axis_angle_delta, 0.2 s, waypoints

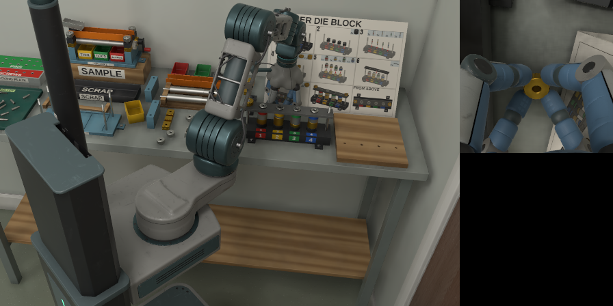R 612 160 40, 0 0 -100, 100 10 0, 21, tips 0 -20 156, 20 0 157, 0 21 157, -21 0 157. Base. Camera -379 -703 963, 51 56 -65, 76 -65 3

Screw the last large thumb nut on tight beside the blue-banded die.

position: 0.0 0.0 3.2; rotation: -0.35 0.93 0.10 0.1; gripper: 0.7; thumb: 0.0 1.0 -0.5; index: -1.9 0.0 -1.0; middle: 0.0 -2.0 -1.0; ring: 2.0 0.0 -1.0
base: 0.0 0.0 0.0
